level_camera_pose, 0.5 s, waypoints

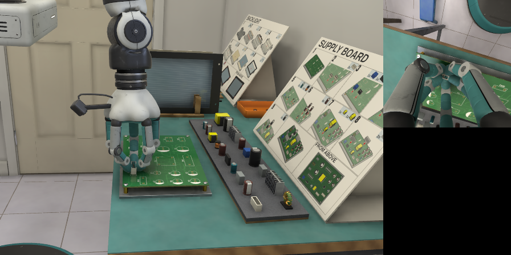R -91 341 665, 6 99 -16, 51 10 86, 7, tips 0 -16 144, 7 -7 144, 5 7 141, -8 6 145, -15 -2 143. Base. Camera 376, 2 36 93, 100 -7 0
R477585416506599484551510586007t500500500i500500500m500500500r500500500l500500500 B500500500

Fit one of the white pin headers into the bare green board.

R477586416505599485550511586000t500517490i477512482m490486487r519479480l522505485
